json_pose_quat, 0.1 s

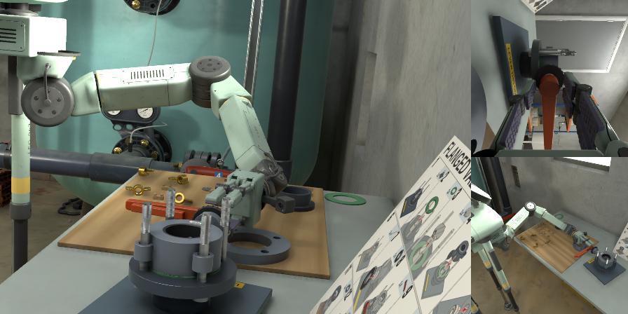R 676 -434 91, -19 -98 0, 0 0 100, 42. Base. Camera 773 -1356 376, -9 98 -20, 99 11 8
{"arm": {"position": [0.676, -0.434, 0.091], "rotation": [0.704, 0.704, -0.067, -0.070], "gripper": 0.042}, "base": [0.000, 0.000, 0.000]}

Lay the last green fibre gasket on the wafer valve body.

{"arm": {"position": [0.688, -0.403, 0.106], "rotation": [0.712, 0.698, -0.031, -0.070], "gripper": 0.082}}
